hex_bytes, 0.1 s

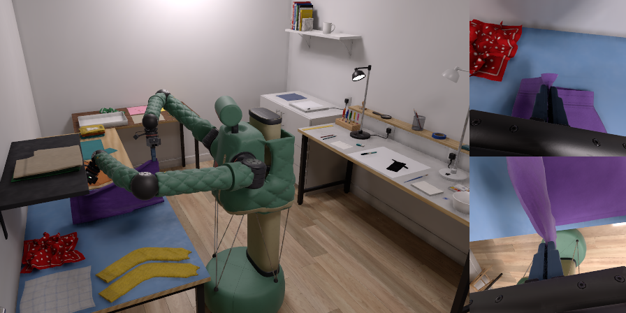R -451 839 1904, 7 96 -29, -40 29 87, 2. L -806 932 1690, -52 75 -40, -40 19 89, 4. Base. Camera 1065, 0 40 92, 100 0 0

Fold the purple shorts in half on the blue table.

7F28B581B8437F9805FFF7ED86B817824805818FFF800800800
